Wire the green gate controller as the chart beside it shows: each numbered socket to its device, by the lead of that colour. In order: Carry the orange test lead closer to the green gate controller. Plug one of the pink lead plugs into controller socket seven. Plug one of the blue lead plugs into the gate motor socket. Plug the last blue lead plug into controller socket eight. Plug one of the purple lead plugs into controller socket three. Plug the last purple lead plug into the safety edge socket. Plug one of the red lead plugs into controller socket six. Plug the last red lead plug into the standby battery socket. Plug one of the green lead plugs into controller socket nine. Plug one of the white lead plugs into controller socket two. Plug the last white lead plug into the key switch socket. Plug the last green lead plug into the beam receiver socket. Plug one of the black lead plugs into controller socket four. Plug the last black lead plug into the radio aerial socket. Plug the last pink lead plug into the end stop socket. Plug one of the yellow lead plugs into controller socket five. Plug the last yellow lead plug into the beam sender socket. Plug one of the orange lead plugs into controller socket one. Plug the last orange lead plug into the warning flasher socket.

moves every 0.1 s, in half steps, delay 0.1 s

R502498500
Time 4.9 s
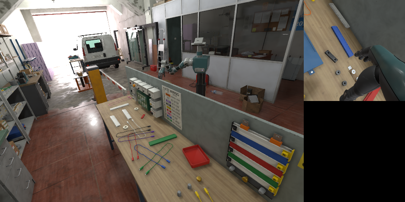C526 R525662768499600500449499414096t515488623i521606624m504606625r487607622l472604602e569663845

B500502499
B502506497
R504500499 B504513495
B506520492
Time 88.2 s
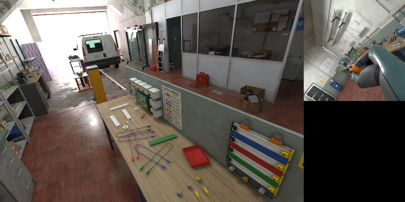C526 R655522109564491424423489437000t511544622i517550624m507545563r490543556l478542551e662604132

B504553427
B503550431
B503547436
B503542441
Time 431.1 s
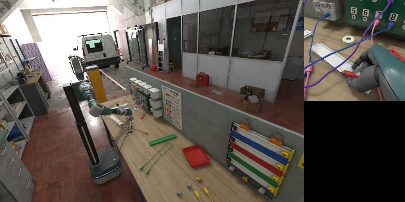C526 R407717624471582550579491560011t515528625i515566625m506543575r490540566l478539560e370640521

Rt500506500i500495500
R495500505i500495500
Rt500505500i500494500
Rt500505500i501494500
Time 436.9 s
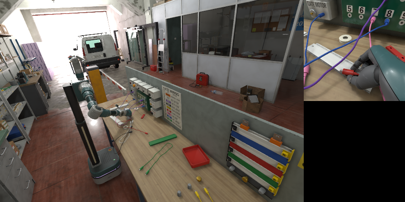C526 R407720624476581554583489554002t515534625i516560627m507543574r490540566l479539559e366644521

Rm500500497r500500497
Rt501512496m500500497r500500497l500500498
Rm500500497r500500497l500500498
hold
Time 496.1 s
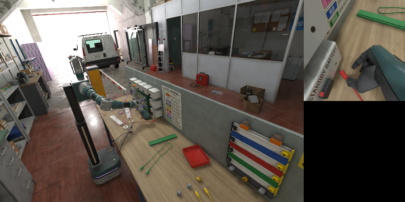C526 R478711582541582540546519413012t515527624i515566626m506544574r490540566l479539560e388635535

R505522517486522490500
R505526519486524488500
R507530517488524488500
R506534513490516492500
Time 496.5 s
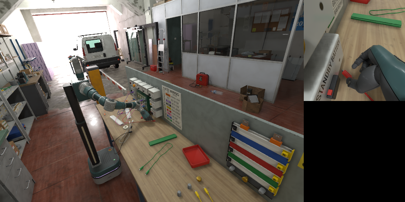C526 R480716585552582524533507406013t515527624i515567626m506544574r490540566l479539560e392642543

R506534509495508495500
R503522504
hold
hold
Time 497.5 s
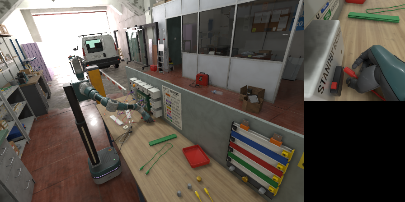C526 R482722586556581519528503404013t515527624i515567626m506544574r490540566l479539560e395648550

R498502500
hold
R498504500i499500500
Rt500503500i499498500
R496502503t500505500i500496500
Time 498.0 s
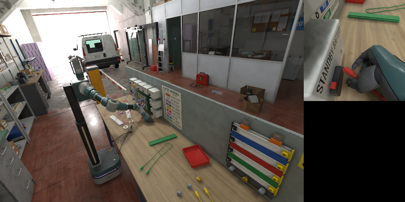C526 R482723586556581519528503404013t515527624i515567625m506544574r490540566l479539560e395648550

Rt500505500i500496500
Rt500504500i500495500
Rt500504500i500495500
Rt500504500i500494500
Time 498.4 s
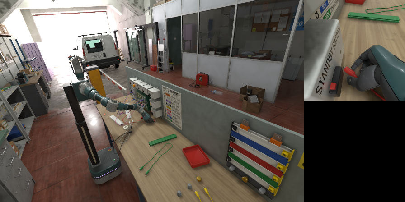C526 R482722586556581518528503404007t515532624i516564626m506544574r490540566l479539560e395648550

R496500503t500505500i501493500
Rt500502499i500494498
Rt501507498i501491497m500500498r500500498l500500498
Rt501511496i502488495m500500497r500500497
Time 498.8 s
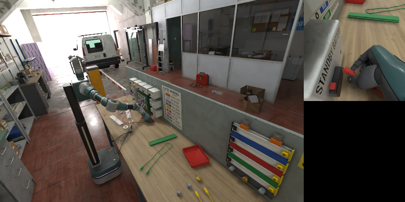C526 R482722586556581519528503404003t515534625i516561627m506544574r490540566l479539560e395648550

R496502503t502512496m500500497r500500497l501500497
Rt501513496m500500497r500500497
Rt501511497i501490497m500500497r500500497l501501497
R498500500t501512497i501488497m500500497r500500497
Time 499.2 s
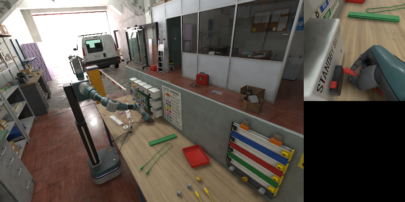C526 R482723586556581519528503404002t515535624i516560625m507544571r490540563l479539557e395648550

Rm500500497r500500497l500500498
Rm500500497r500501497l500500498
Rt502512496m500500497l500500498
hold
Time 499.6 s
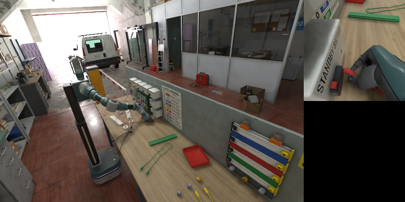C526 R482722586556581519528503404002t515534625i516559626m507544566r490540559l479540553e395648550

Ri502489496m500500497r500501498l500501498
hold
R492500499t502516495i502486495m500501498r499501499l500501499
R478492492t503521492i503481492r499502499l500501500
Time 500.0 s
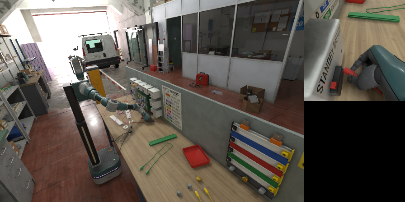C526 R482723586556581519528503404002t515534624i516559626m507544563r490542556l478541551e395648550

R464482482500498502500t503522492i503480492
R459466475505492503500t503518494i503483494
R465456474509486504500t503512497i502490497l500500499
R484452480511478506500
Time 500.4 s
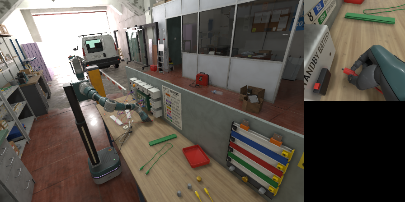C526 R475718583554581523531506405002t515535624i516559626m507545563r490543556l478542551e392644543

R504454489514472508500t502510497
R517452493516470507500i501490497
R520452496516472507500
R520458500511480504500
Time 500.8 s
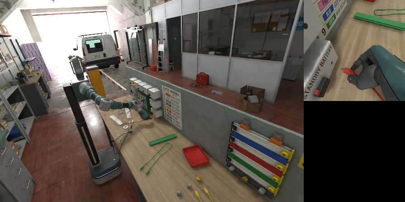C526 R476709581543581540548517414002t515535625i516560626m507545563r490543556l478542550e387635533

R517470505504488501500
R509484506
Rt502510497
hold
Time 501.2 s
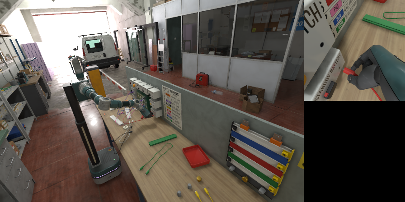C526 R479704582538580546554520419002t515535624i516560626m507545563r490543556l478542550e386632532

R496498501502500500500
hold
hold
R500498500500496498500
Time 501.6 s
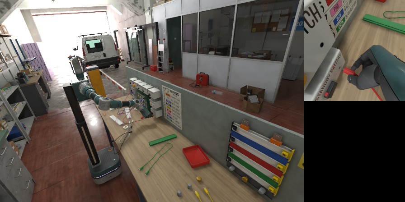C526 R479704582539580546554521419002t515535624i516560626m507545563r490543556l478542550e386632532

R502498500500494498500t502509497i501491497l501500501
R502498500
R501498504500498500500i501492497m500500501r500500501
R503496506t502508498i501492498
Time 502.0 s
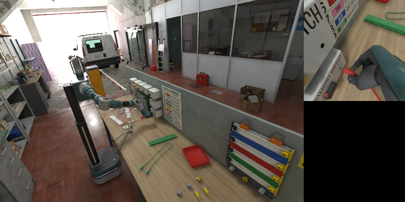C526 R480704582538580547557521420002t515535624i515560626m507545563r490543556l478542551e386632531

R503496506r500499501
R503498504m500500501l500500501
hold
hold
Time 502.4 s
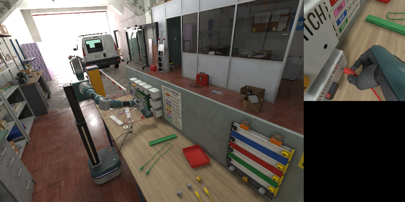C526 R481704582538580548557521420002t515535624i515560626m507545564r490542557l478542552e386633532

R501498504t502509497i501491497
Rt502511497i501490497
R501498504t502512496i502488496m500500499r500501499l501500499
Rt503514496i502487496
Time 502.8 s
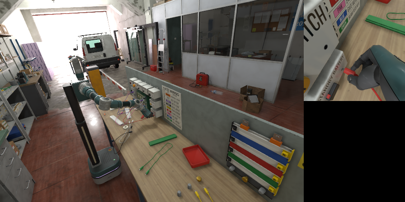C526 R481704582538580547557521420002t515535624i515560626m507545564r490542557l478542552e387633532

Rt503515495i502486495l500500499
Ri502485495r500500499
hold
R499498506502500500500t504516494i503484494
R501498506506502501500t504517494
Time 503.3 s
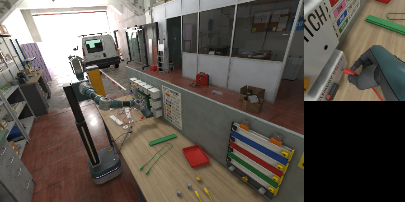C526 R481704582538580547557521420002t515535624i515560626m507545563r490543556l478542551e387633532

R503500506511506502500i503483494
R503500508513506504500
R504500509513506504500
R503498508511504502500
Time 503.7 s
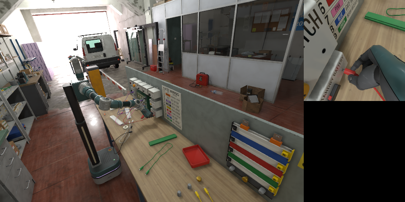C526 R482704582538577551554526420001t514536624i516559626m507545563r490543556l478542551e387633533

hold
hold
hold
R502498510500504498500
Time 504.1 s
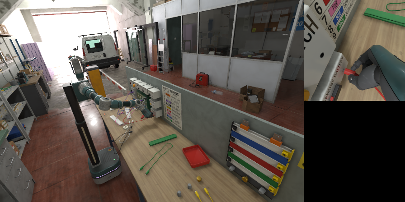C526 R482704583538576553552531420001t514536624i516560626m507545563r490543556l478542551e387633533

R502498512500506500500t506520493i503480492
R504498511500504500500t507521492i504479491
R506498511
hold
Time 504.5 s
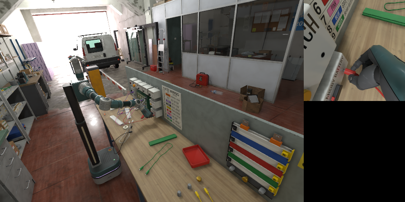C526 R482704583539576552549530418001t513536624i516559626m507545563r490543556l478542551e387633533

hold
R506496511
hold
Rt506516495i501484494
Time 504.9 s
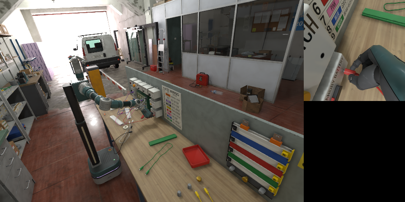C526 R482704583539576551549530418000t513537624i518559626m507545563r490543556l478542551e387634534

R502498512t503505499i500494499
R500498510t501499500i500501500
Rt499498500i500502500
R495500505498500500500t499496500i500502499
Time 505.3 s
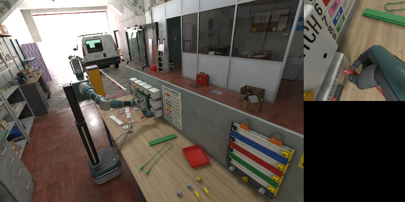C526 R483704583539576552549530418000t514538624i517560626m507545563r490543556l478542551e388634534

R482506499488500500500t499496500i500501499
R471514495476500500500t500494500i500503499m500500502r500499501l500499501
R475522494480500500500t501495501i499503500m500499505r500499502
R486526500i498502500m500500506r500498506l501498505
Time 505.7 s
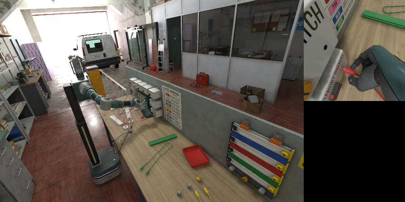C526 R481706583539580545549523416006t513533624i517564625m507545564r490543556l478541551e388634534

R494518503t501498500m499500506r500499504l501499504
R496506503t501499500m499500505
Rm500500502r500498503l501500504
Rm500500502r500498503l501499504
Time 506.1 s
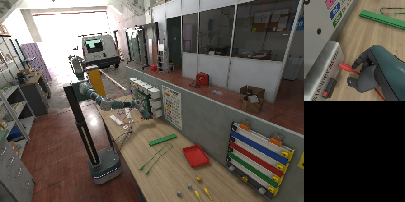C526 R479709583539582542549520415011t514529624i516566625m506544571r490541561l478540555e388636535

Rt500503500i499498500m500499503r500500504
Rt501505500i500496500r500501503
Rt500505500i500496500
Rt500504500i500495500
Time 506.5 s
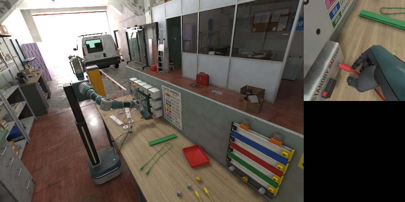C526 R479709583539582542549520415007t515531624i515564625m506543574r490540565l479539559e388636535

Rt500504500i500495500
Rt500504500i500495500
Rt500504500i501495500
Rt500504500i501495500
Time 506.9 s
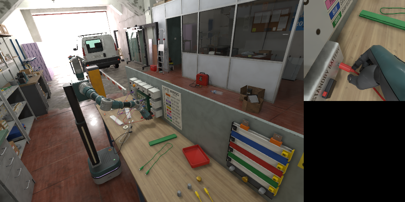C526 R479709583539582542549520415000t515536624i516558626m506543575r490540566l479539559e388636535

Rt500504500i501495500
Rt500505500i501495500
R496498499t500503499i500496499m500500499
R493494493t500509497i501490497m500500498r500500498l500501499
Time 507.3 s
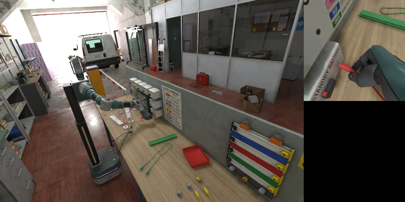C526 R479709583539582542549520415000t515540625i517553626m506543575r490540566l479539559e388636535

R492492489m500500497r500500497l501500497
R494490491i501492498m500500497r500500497l501500497
R500492498t501514495i502487495m500500497r500500497l501500497
R502494502t502517494i503484493m500500497r500500497
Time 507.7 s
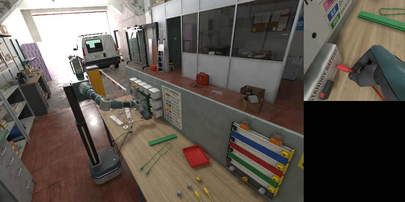C526 R478708581539582542549520415000t515541624i517551625m506543572r490540563l479539557e387634533

R505496505t502516495i503485494m500500497r500500497l500500498
R507498507t501516496i502487495m500500497r500500497l500500498
R508498511t502518494i503486494m500500497l500501498
R510498512500500500500t503521493i503484493m500500497r500501497l500501498
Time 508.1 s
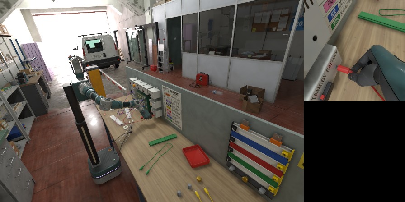C526 R479708581539582542549520415000t514540625i517549625m506543568r490540560l479539554e387635534

R510498512t504523492i504482492m500500497l500501498
R510498512
R510498512m500501498r499501499l500501499
hold
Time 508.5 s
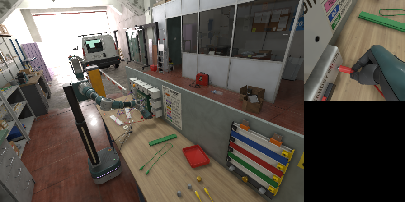C526 R480709581539582541548520415000t510543625i517551625m506543564r490541557l479540552e388636535

Rm500501499r500501499l500501499
Rr500501499
Rt507519493r500502499
R507494515
R512492522
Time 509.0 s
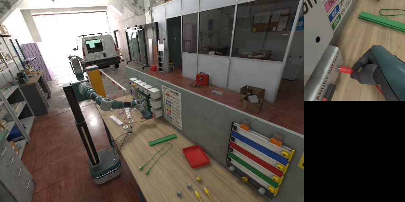C526 R481709581539582541548520415000t510544624i517551625m506545563r490542556l478542551e389636536

R517488529i504480491
R517488529502496498500
R517486527
hold
